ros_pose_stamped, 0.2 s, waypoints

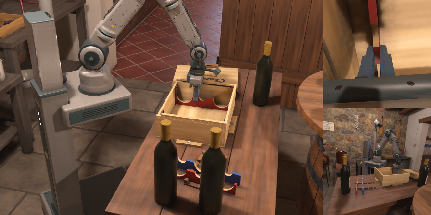R 443 -218 53, 0 1 -100, -70 -71 -1, 8. Base. Camera -449 -1514 913, 42 76 -50, 88 -48 0
pose: {position: {x: 0.4432, y: -0.2177, z: 0.0529}, orientation: {x: -0.925, y: 0.380, z: 0.000, w: 0.004}}
gripper: {position: 0.0077}
base: {forward: 0.0000, left: 0.0000, turn_left: 0.000}

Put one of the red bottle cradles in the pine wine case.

pose: {position: {x: 0.4432, y: -0.2177, z: 0.0488}, orientation: {x: -0.925, y: 0.380, z: 0.000, w: 0.004}}
gripper: {position: 0.0000}
